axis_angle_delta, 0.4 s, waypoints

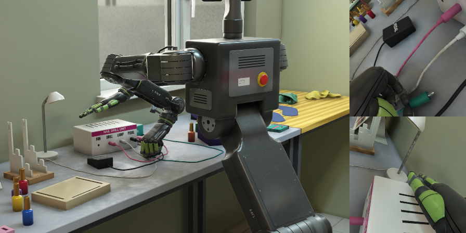R 573 153 101, -13 26 -96, 35 92 20, 31, tips 55 104 75, 27 145 95, 5 154 102, -18 145 97, -40 122 86. L 352 96 -4, 0 0 -100, 8 -100 0, 0, tips 18 -37 106, 19 -53 107, 7 -44 66, -10 -41 58, -21 -40 53. Base. Camera -1300 1276 573, 77 -60 -20, -62 -79 0

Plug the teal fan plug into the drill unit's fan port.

right position: 0.0 0.0 0.0; rotation: 0.63 0.73 -0.26 0.1; gripper: 3.0; thumb: 0.0 0.0 0.0; index: 0.0 0.1 -0.1; middle: 0.0 0.0 0.0; ring: 0.0 0.0 0.0; little: 0.0 0.0 0.1
left position: -0.2 0.8 1.6; rotation: -1.00 -0.01 -0.03 1.1; gripper: 0.0; thumb: 0.1 -0.6 -0.4; index: 0.2 0.6 -0.3; middle: 0.0 -0.1 -0.2; ring: -0.1 -0.1 -0.2; little: 0.0 -0.1 -0.2
base: 0.0 0.0 0.0
